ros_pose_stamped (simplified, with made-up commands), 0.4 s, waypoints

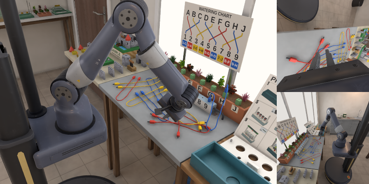R 400 -158 904, 9 62 -78, -29 77 57, 21. Base. Camera -159 -787 1532, 48 70 -53, 83 -55 1
pose: {position: {x: 0.3998, y: -0.1584, z: 0.9041}, orientation: {x: -0.124, y: 0.935, z: 0.320, w: 0.092}}
gripper: {position: 0.0208}
base: {forward: 0.0000, left: 0.0000, turn_left: 0.000}

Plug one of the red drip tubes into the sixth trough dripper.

pose: {position: {x: 0.3971, y: -0.1590, z: 0.8874}, orientation: {x: -0.061, y: 0.913, z: 0.381, w: 0.133}}
base: {forward: 0.0000, left: 0.0001, turn_left: 0.000}
